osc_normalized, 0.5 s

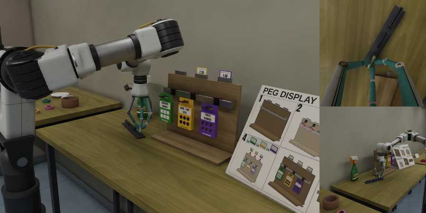R 525 -9 47, -1 0 -100, 97 -26 -1, 12, tips 0 -13 199, 10 6 200, -11 6 200. Base. Camera -191 -973 485, 63 73 -27, 76 -65 1

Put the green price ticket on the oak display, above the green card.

[-0.001, -0.001, -0.003, 0.000, 0.000, 0.000, 1.00, 0.000, 0.018, -0.007, -0.047, -0.029, -0.010, 0.036, -0.024, -0.010, 0.000, 0.000, 0.000]
